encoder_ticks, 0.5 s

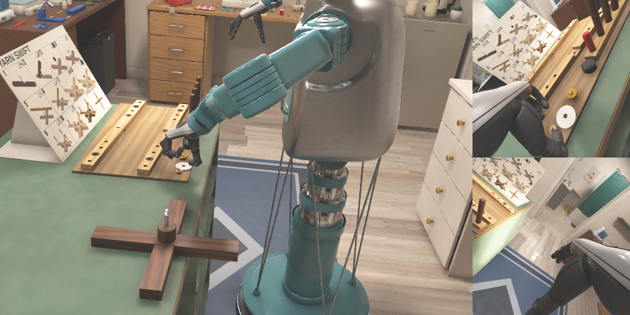R joints 46 124 -49 138 80 -34 37, 349 -419 1016, 0 0 -100, 100 0 0, 96, tips 15 -12 123, 21 106 124, 4 106 125. L joints 91 73 -121 134 19 -48 77, 392 258 830, 0 0 -100, -97 26 0, 29, tips 16 -16 107, 16 -78 108, 6 -43 75. Torso joints 287. Base. Camera 75 1348 1436, 14 -88 -46, -98 -19 8
2571,3456,1486,3621,2964,1661,2469,96,15,-12,123,21,106,124,4,106,125,3079,2874,668,3569,2269,1498,2919,29,16,-16,107,16,-78,108,6,-43,75,287,0,0,2048

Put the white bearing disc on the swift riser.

2571,3456,1486,3621,2964,1660,2469,96,15,-12,123,21,106,124,4,106,125,3139,2876,632,3541,2389,1637,2677,31,15,-16,108,16,-78,108,6,-43,75,287,0,0,2048
